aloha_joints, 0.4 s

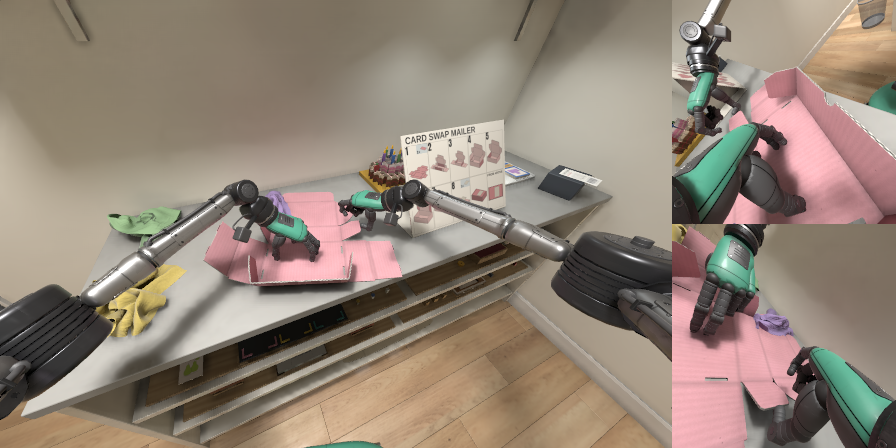R joints 76 38 -79 66 114 -33 -49, 665 -120 40, 20 24 -95, 57 76 31, 29, tips 16 16 107, 16 78 108, 6 44 74, -10 40 66, -21 39 60. L joints 66 24 -58 69 85 -74 -59, 560 55 19, 2 5 -100, 1 100 5, 79, tips 15 0 125, 24 -93 125, 6 -94 125, -10 -41 66, -22 -39 60. Torso joints 230. Base. Head -6 33. Camera 146 -9 489, 75 -8 -66, -10 -99 1
[1.146, 0.424, -1.015, 1.201, 1.483, -1.291, -1.031, 0.82, 0.015, 0.000, 0.125, 0.024, -0.093, 0.125, 0.006, -0.094, 0.125, -0.010, -0.041, 0.066, -0.022, -0.039, 0.060, 1.320, 0.660, -1.385, 1.144, 1.983, -0.580, -0.863, 0.31, 0.016, 0.016, 0.107, 0.016, 0.078, 0.108, 0.006, 0.044, 0.074, -0.010, 0.040, 0.066, -0.021, 0.039, 0.060, 0.230, 0.000, 0.000, 0.000, -0.102, 0.579]

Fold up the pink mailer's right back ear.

[1.152, 0.399, -1.043, 1.166, 1.454, -1.295, -1.023, 0.91, 0.015, 0.000, 0.125, 0.025, -0.093, 0.125, 0.004, -0.111, 0.125, -0.010, -0.040, 0.066, -0.021, -0.040, 0.060, 1.318, 0.667, -1.375, 1.199, 2.044, -0.509, -0.891, 0.28, 0.018, 0.018, 0.106, 0.016, 0.078, 0.108, 0.006, 0.044, 0.074, -0.010, 0.041, 0.066, -0.021, 0.040, 0.060, 0.229, 0.000, 0.000, 0.001, -0.099, 0.579]
